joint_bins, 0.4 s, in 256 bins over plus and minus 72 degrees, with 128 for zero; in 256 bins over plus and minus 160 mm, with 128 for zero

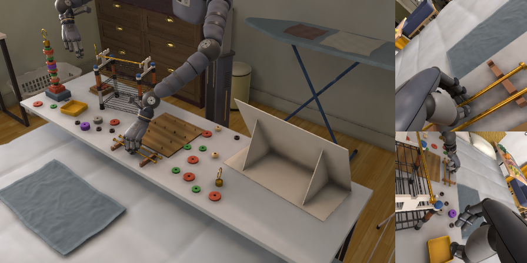R joints 81 19 -85 52 112 -64 -55, 660 -61 275, 0 0 -100, 17 98 0, 27, tips 15 26 124, 24 68 125, 6 68 125, -10 40 66, -21 39 60. L joints 50 42 -77 50 44 -30 50, 645 424 19, 0 0 -100, -96 -30 0, 6, tips 15 -36 125, 24 -57 125, 6 -57 126, -10 -41 66, -22 -39 60. Torso joints 814. Base. Camera 1143 1618 982, -47 -68 -57, -83 56 0

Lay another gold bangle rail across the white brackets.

128 128 128 128 128 128 128 73 128 128 128 128 128 128 128 128 128 128 128 128 128 128 128 134 137 125 144 131 119 130 0 128 123 126 127 131 126 128 131 126 128 128 125 129 127 125 129 128 128 128
